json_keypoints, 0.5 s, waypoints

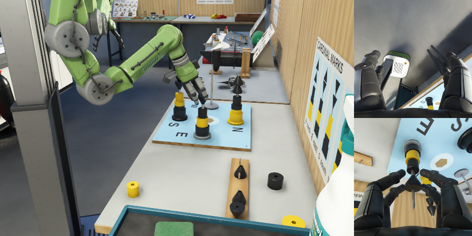R 465 -68 183, 42 4 -91, -9 100 0, 27, tips 18 -22 146, 18 22 147, -18 24 147, -18 -24 147. L 145 622 257, 0 0 -100, 97 23 0, 126, tips 18 74 147, 18 -74 147, -18 -74 147, -18 74 147. Base. Camera 158 -1181 598, 18 90 -40, 98 -20 -1
{"right": {"points": [414.0, -72.3, 291.8, 466.9, -91.3, 183.2, 462.7, -44.1, 183.2], "thumb": [18.4, -21.8, 146.5], "index": [18.4, 21.6, 146.7], "middle": [-18.4, 23.6, 146.8], "ring": [-18.4, -23.9, 147.0]}, "left": {"points": [145.3, 622.3, 377.0, 216.6, 639.2, 257.1, 74.4, 605.5, 256.9], "thumb": [18.4, 74.0, 146.6], "index": [18.4, -74.1, 146.5], "middle": [-18.4, -74.1, 146.5], "ring": [-18.4, 74.1, 146.5]}, "base": [0.0, 0.0, 0.000]}

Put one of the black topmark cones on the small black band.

{"right": {"points": [413.9, -72.3, 292.0, 470.0, -126.7, 183.3, 459.5, -8.7, 183.4], "thumb": [18.4, -62.0, 150.4], "index": [18.4, 63.0, 149.4], "middle": [-18.4, 60.7, 150.0], "ring": [-18.4, -61.2, 150.0]}, "left": {"points": [145.0, 622.4, 376.9, 216.5, 639.3, 257.1, 74.3, 605.7, 256.7]}, "base": [0.1, 0.0, 0.000]}
